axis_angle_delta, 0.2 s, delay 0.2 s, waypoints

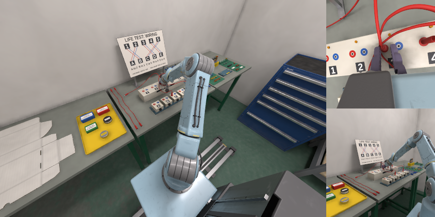R 665 -327 945, 71 -1 -70, -1 -100 0, 21. Base. Camera 4 137 1497, 54 -40 -74, -60 -80 0

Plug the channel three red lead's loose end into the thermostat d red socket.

position: -2.2 0.4 6.0; rotation: 0.12 0.81 0.58 0.7
base: 0.0 0.0 0.0
